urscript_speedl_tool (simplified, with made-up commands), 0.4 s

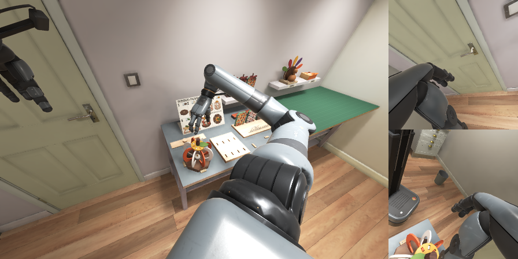R 35 396 496, 0 100 1, -65 1 -76, 95, tips 17 -9 123, 29 102 125, 6 103 124, -13 40 66. L -390 154 294, 0 100 0, 81 0 -59, 96, tips 17 13 122, 29 -106 123, 6 -107 125, -18 -107 121. Camera 725, 0 65 76, 100 0 0

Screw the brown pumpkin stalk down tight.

right: speedl(in_tool([0.011, 0.008, -0.030, 0.00, 0.00, 0.00]), a=5)
right: rq_move(3)
right: set_thumb([0.000, 0.000, 0.000])
right: set_index([0.000, 0.000, 0.000])
right: set_middle([0.000, 0.000, 0.000])
right: set_ring([0.000, 0.000, 0.000])
left: speedl(in_tool([-0.001, 0.000, 0.000, 0.00, 0.00, 0.00]), a=5)
left: rq_move(0)
left: set_thumb([0.000, 0.000, 0.000])
left: set_index([0.000, 0.000, 0.000])
left: set_middle([0.000, 0.000, 0.000])
left: set_ring([0.000, 0.000, 0.000])
